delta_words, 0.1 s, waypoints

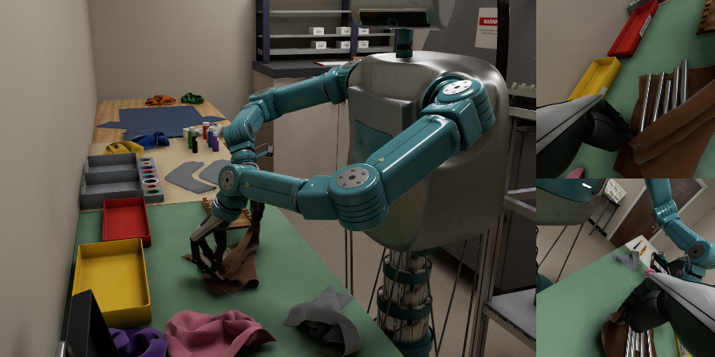R -30 501 1245, 2 100 -5, 28 -6 -96, 0, tips 9 50 119, 18 53 124, 5 56 125. L -117 551 1069, 20 98 -5, 96 -21 -20, 0, tips 10 -52 120, 20 -38 119, 3 -56 127. Base. Camera 589, 0 31 95, 100 0 0

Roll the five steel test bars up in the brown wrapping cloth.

R down 1t509517491i502484492m500491495 L right 4 up 10 near 2 tipleft 1t508483491i500505497m502513493 B500500500
